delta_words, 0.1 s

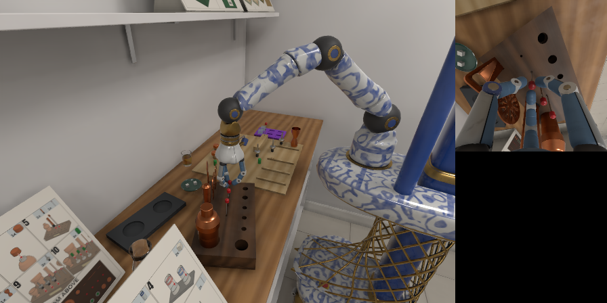R 0 495 670, -2 100 -2, 42 -1 -91, 18, tips 0 -17 146, 14 8 146, -16 9 146. Base. Camera 616, -1 49 87, 100 1 0

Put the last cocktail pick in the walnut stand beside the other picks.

R right 0 open 1t500499500i500500500m500499500 B500500500
